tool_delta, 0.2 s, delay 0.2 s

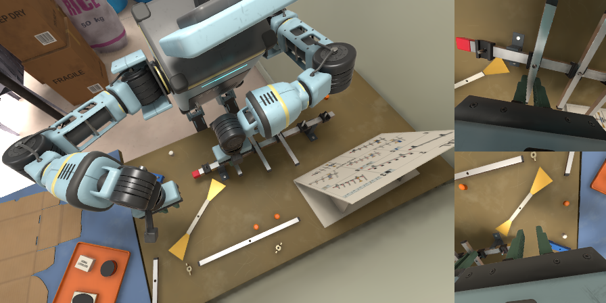R -219 585 98, 0 100 -1, -92 0 -40, 25. L -36 663 264, 0 100 0, 92 0 40, 14. Base. Camera 779, -8 91 41, 100 9 0

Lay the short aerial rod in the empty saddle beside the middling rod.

R500500500 L500500514500500500486 B500500500
